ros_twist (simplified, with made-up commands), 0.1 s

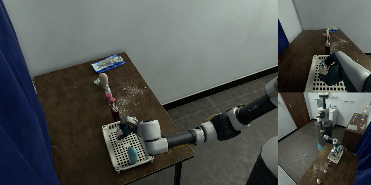R 531 -530 66, 58 -21 -79, -34 -94 0, 23, tips 15 27 124, 21 65 126, 4 65 125, -12 59 122, -28 61 109. Camera 685 189 989, -25 -69 -68, -92 38 -5

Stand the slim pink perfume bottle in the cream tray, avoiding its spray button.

twist: {linear: {x: 0.000, y: 0.000, z: 0.000}, angular: {x: 0.00, y: 0.00, z: 0.00}}
gripper: {position: 0.008}
thumb: {thumb_x: -0.005, thumb_y: -0.025, thumb_z: 0.009}
index: {index_x: 0.004, index_y: 0.021, index_z: 0.003}
middle: {middle_x: -0.001, middle_y: 0.013, middle_z: 0.003}
ring: {ring_x: 0.000, ring_y: 0.000, ring_z: 0.000}
little: {little_x: 0.000, little_y: 0.000, little_z: 0.000}
